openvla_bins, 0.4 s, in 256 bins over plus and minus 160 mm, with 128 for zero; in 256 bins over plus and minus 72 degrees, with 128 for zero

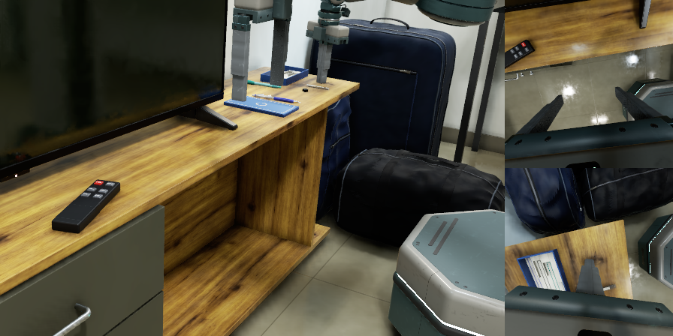R 210 -271 1934, -8 92 38, 65 34 -68, 0. L 12 -146 1128, -6 93 37, 48 -29 82, 128. Base. Camera 453, 6 -93 -37

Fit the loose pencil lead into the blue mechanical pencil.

131 129 125 129 121 125 0 128 128 128 128 128 128 255 128 128 128
